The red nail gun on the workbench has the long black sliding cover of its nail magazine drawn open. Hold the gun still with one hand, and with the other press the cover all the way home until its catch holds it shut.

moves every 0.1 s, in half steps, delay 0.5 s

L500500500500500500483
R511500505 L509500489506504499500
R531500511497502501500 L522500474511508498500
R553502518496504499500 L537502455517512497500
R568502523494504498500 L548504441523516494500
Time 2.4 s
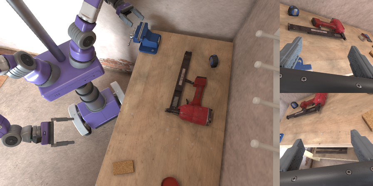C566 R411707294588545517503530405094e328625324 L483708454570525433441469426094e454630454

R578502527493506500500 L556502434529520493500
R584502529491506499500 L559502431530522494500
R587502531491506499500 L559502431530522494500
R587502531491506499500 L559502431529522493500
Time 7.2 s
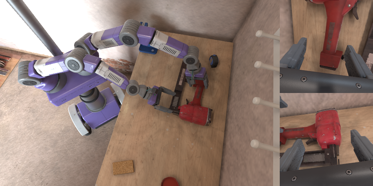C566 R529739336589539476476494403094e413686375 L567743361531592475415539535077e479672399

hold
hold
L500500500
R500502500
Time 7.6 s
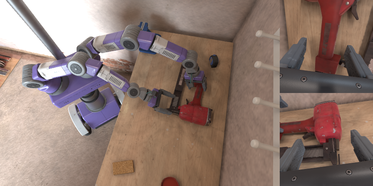C566 R529746336589539476476494403094e413692375 L567750361531592475415539535077e479678399

hold
L503510495
L509524489
L514536485
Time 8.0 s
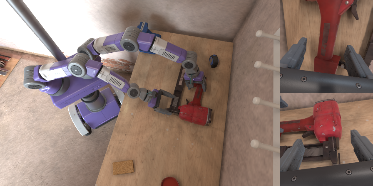C566 R529747336589539476476494403094e412695374 L567751361531592475415539535077e479681399

L517542485
L513538487
L510532492
L509524494
L507522493
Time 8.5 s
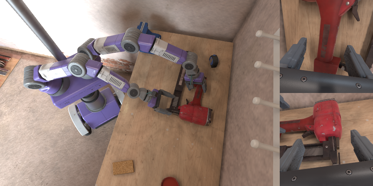C566 R529747336589539476476494403094e412695374 L568753360531592475415539535077e480683398

L506514494
L501508498
hold
L500500500500500500460
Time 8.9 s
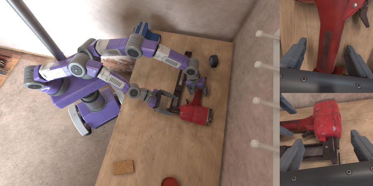C566 R529747336589539476476494403094e412695374 L571762358531592475415539535077e483692395

L500500500500500500460
L500500500500500500460
hold
L500500500500500500460
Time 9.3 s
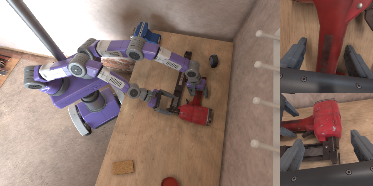C566 R529747336589539476476494403094e412695374 L572764357531592475415539535077e484694395

L500500500500500500490
L500500500500500500490
L492498502500500500490
L479498503
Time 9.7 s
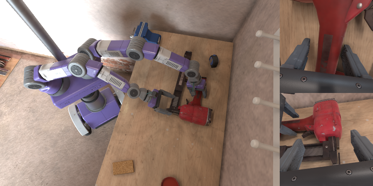C566 R529747336589539476476494403094e412695374 L572764357531592475415539535059e484694395

L465498506500502500500
L454498508
L455498506
L462498506
L473498504
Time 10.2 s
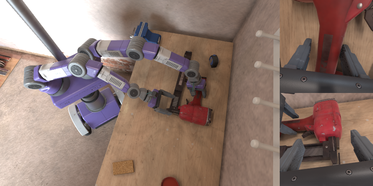C566 R529747336589539476476494403094e412695374 L571764357533591475415540534059e483691395

L482498502
L490496501502504504500
hold
L497498501500500500500
